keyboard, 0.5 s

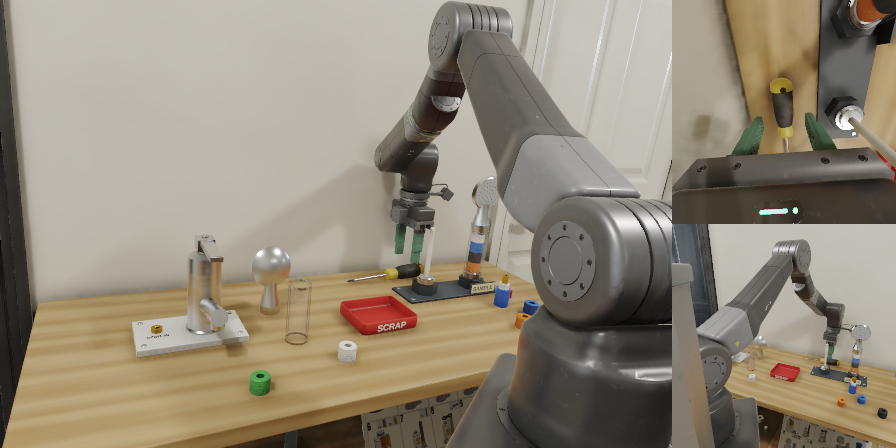R 198 354 1082, 0 100 0, 44 0 -90, 56. Base. Camera 415, 2 26 96, 100 -8 0

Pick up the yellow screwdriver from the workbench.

> a2 f19 s1
